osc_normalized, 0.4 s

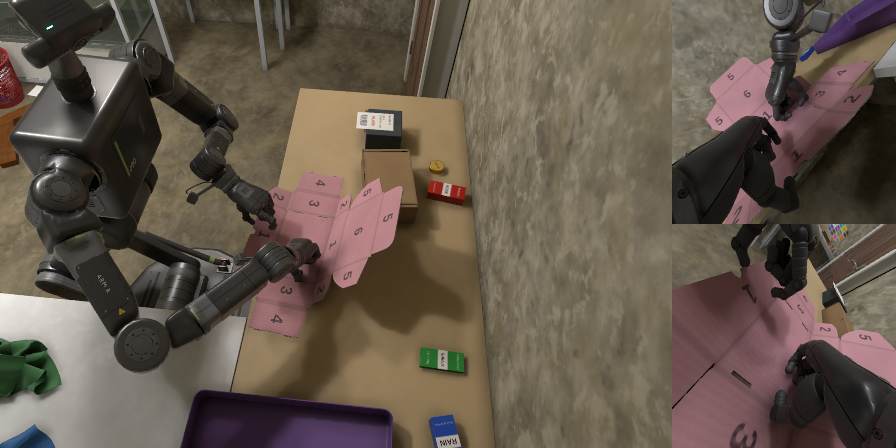R 480 -124 0, 25 -2 -97, 11 99 1, 15, tips 17 25 107, 17 68 107, 7 43 74, -10 41 66, -21 39 59. L 355 -22 28, 28 -13 -95, -87 39 -31, 34, tips 15 -13 109, 15 -80 110, 6 -43 74, -10 -40 66, -21 -39 59. Base. Camera 605 -732 1053, -4 58 -81, 100 9 1

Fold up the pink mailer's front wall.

[0.000, 0.000, 0.000, 0.000, 0.000, 0.000, 0.47, 0.000, 0.000, 0.000, -0.001, 0.007, 0.001, 0.000, 0.000, 0.000, 0.000, 0.000, 0.000, 0.000, 0.000, 0.000, 0.239, -0.011, 0.221, 0.070, 0.144, -0.171, 0.36, 0.009, -0.001, -0.004, 0.000, 0.000, 0.000, 0.000, 0.000, 0.000, 0.000, 0.000, 0.000, 0.000, 0.000, 0.000, 0.000, 0.000, 0.000]
